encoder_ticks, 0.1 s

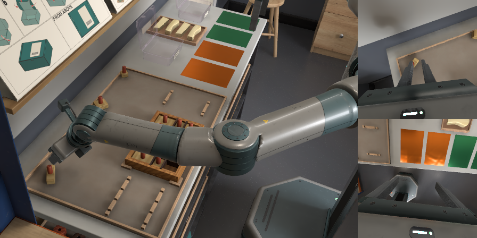R joints 105 45 -84 122 -72 98 -101, 482 -201 261, 0 0 -100, 0 -100 0, 128. L joints 82 56 -87 51 99 -51 -18, 818 605 94, 56 -11 -82, -17 -98 1, 29. Torso joints 639. Base. Camera 251 1202 953, 25 -70 -66, -91 -40 8
3246,2564,1092,3438,1230,3166,896,128,2985,2681,1063,2633,3179,1464,1840,29,639,0,0,2048

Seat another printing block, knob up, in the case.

3246,2564,1092,3438,1231,3166,896,128,2986,2642,1043,2575,3128,1494,1944,29,639,0,0,2048
